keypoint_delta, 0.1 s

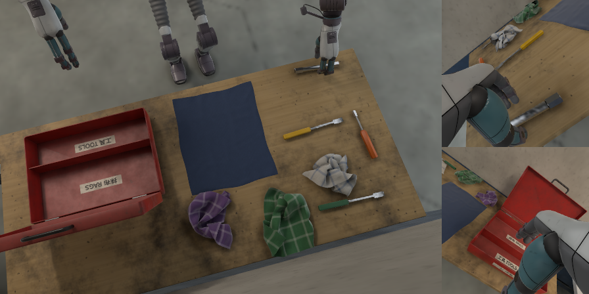R -498 849 595, 0 100 0, 31 0 -95, 119, tips 21 -14 152, 30 130 154, 6 130 155. L 354 1175 711, 0 100 0, -15 0 99, 50, tips 21 -23 153, 30 -93 154, 6 -93 154. Base. Camera 2020, -3 96 29, 100 4 0

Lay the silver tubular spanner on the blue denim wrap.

R500500500 L500513500502500496500500505t500500500i500500500m500501500 B500500500
